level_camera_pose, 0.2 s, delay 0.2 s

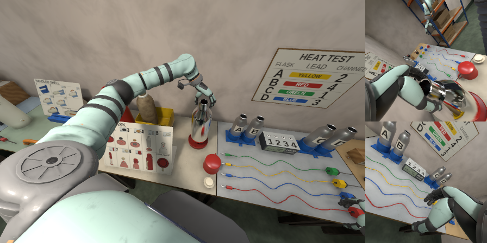R 537 520 37, 0 100 0, 55 0 84, 54, tips 13 6 104, 17 73 105, 3 73 105. L 100 403 469, 0 100 0, -94 0 34, 58, tips 13 -3 105, 17 -74 105, 4 -74 106. Base. Head 27 47. Camera 743, -1 75 66, 100 2 0
R634630259500600500555500584054t500500500i500500500m500500500 L525601367500600500406500534058t500500500i500500500m500500500 B500500500 E500500

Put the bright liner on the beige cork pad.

Rm500499500 L525601367500600500406500534046t500494500i500506500m500508500
